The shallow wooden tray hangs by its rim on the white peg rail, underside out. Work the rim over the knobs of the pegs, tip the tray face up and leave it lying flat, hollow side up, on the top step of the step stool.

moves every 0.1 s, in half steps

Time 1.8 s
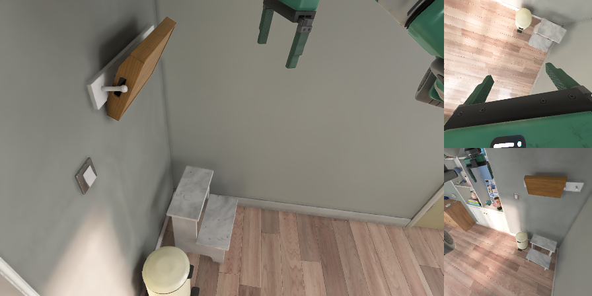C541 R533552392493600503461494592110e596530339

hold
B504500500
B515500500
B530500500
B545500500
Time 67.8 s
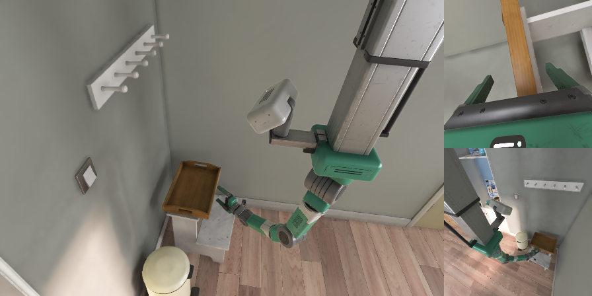C541 R513810506429500571500600500110e593756408

R516498485
R515496488
R512496487
R514494486
R519488482
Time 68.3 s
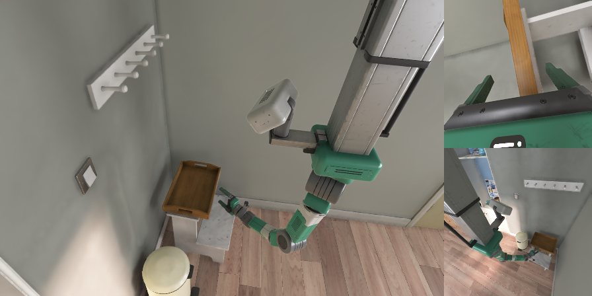C541 R516809502430500571500600500110e591756401

R523484476
R518488480
hold
R503498501500500500500
hold
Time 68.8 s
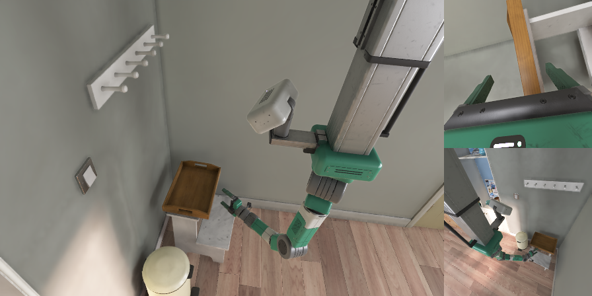C541 R519807499430500571500600500110e590755394

R500500500
hold
hold
hold
hold
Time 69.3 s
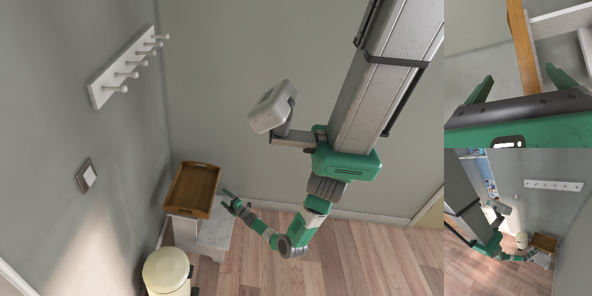C541 R519807499430500571500600500110e590755394

hold
hold
hold
hold
hold
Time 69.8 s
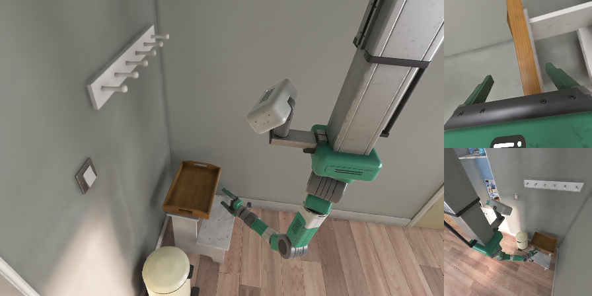C541 R519807499430500571500600500110e590755394

done
